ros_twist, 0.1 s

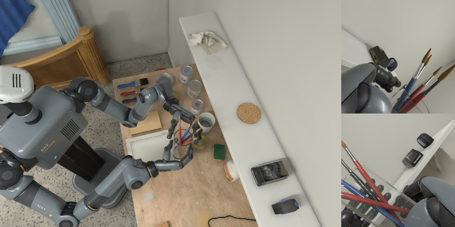R 592 215 1400, -6 100 0, 100 6 1, 40, tips 17 16 123, 26 73 124, 6 71 124, -15 72 120. L 586 219 1467, 39 -92 0, -92 -39 1, 83, tips 17 1 125, 28 -98 126, 6 -100 125, -17 -99 121. Camera 692 -65 2240, -22 39 -89, 86 51 1

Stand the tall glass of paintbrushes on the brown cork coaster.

right_twist: {linear: {x: 0.000, y: 0.000, z: 0.000}, angular: {x: 0.00, y: 0.00, z: 0.00}}
right_gripper: {position: 0.025}
right_thumb: {thumb_x: 0.000, thumb_y: 0.000, thumb_z: 0.000}
right_index: {index_x: 0.000, index_y: 0.000, index_z: 0.000}
right_middle: {middle_x: 0.000, middle_y: 0.000, middle_z: 0.000}
right_ring: {ring_x: 0.000, ring_y: 0.000, ring_z: 0.000}
left_twist: {linear: {x: 0.021, y: -0.067, z: 0.006}, angular: {x: 0.00, y: 0.00, z: 0.00}}
left_gripper: {position: 0.070}
left_thumb: {thumb_x: 0.000, thumb_y: 0.000, thumb_z: 0.000}
left_index: {index_x: 0.000, index_y: 0.000, index_z: 0.000}
left_middle: {middle_x: 0.000, middle_y: 0.000, middle_z: 0.000}
left_ring: {ring_x: 0.000, ring_y: 0.000, ring_z: 0.000}
